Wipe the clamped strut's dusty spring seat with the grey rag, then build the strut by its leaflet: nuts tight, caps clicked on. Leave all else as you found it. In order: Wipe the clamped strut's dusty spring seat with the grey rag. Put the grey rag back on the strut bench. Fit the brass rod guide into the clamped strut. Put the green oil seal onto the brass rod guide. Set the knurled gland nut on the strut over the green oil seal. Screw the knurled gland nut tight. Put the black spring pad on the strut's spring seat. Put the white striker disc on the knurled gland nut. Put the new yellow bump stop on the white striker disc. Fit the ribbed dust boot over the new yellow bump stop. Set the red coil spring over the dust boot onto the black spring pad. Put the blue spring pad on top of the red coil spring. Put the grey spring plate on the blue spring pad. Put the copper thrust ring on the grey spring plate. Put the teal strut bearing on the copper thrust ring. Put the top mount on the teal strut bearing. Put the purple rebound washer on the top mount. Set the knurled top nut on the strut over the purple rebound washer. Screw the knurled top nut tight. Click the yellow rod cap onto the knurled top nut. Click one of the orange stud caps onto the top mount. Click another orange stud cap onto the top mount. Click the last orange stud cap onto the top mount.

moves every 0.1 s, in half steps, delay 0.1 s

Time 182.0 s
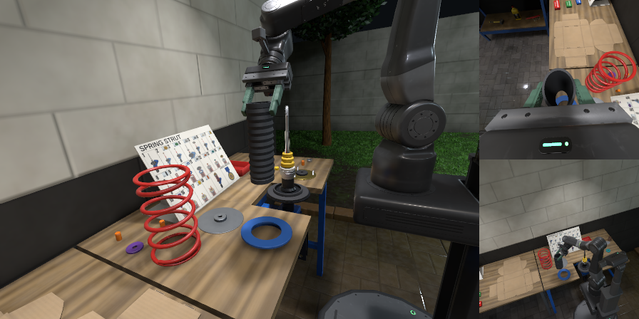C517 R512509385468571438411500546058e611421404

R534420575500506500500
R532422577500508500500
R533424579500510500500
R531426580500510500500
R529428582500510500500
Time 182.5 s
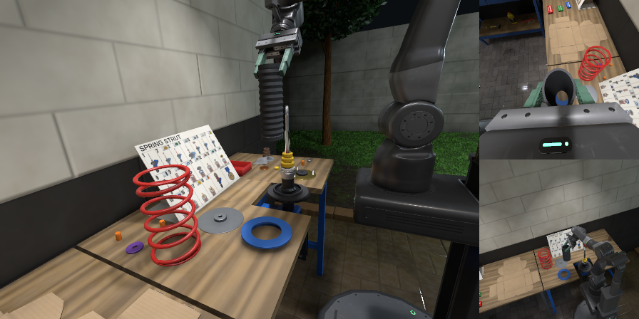C517 R520490404463571440415500552058e622422401

R528430584500512500500
R528432588500514500500
R531440590500514500500
R533448592500514500500
R536460595500516500500
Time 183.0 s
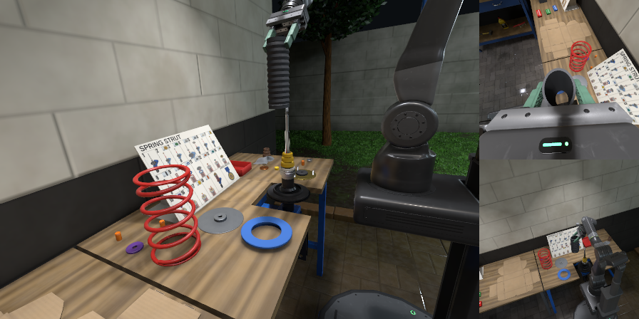C517 R530471430456571446423500563058e622422396

R537474593500516498500
R535490581500514500500
R528504564500510500500
R517520538500506500500
R505532515
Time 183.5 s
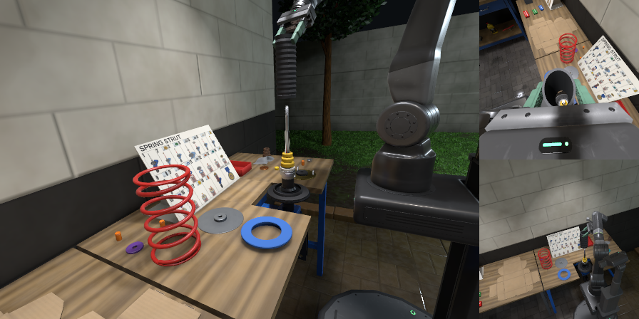C517 R538470449450572451430500572058e617421398

R501540504
R500546502
R500564500
R500580500
R500590500
